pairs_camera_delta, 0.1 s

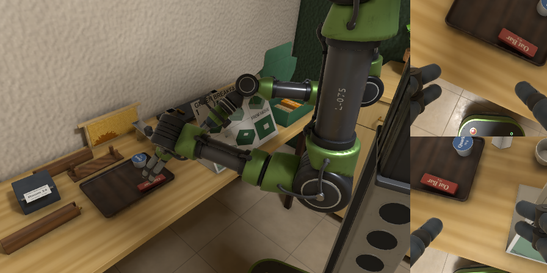R -20 -9 1044, -54 51 67, 45 -51 74, 74, tips 0 -46 145, 12 45 146, -12 45 146. L -143 95 893, -42 62 67, 45 -50 74, 75, tips 0 47 145, 12 -46 147, -12 -46 147. Base. Camera 794, 0 -83 -56

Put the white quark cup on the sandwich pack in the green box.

R: position x=+0 y=+0 z=+0 grip=+1 thumb thumb_x=+0 thumb_y=+0 thumb_z=+0 middle middle_x=+0 middle_y=+0 middle_z=+0 | L: position x=+0 y=+0 z=+0 thumb thumb_x=+0 thumb_y=+0 thumb_z=+0 index index_x=+0 index_y=+1 index_z=+0 middle middle_x=+0 middle_y=+1 middle_z=+0 | base forward=+52 left=-1 turn_left=+0.7
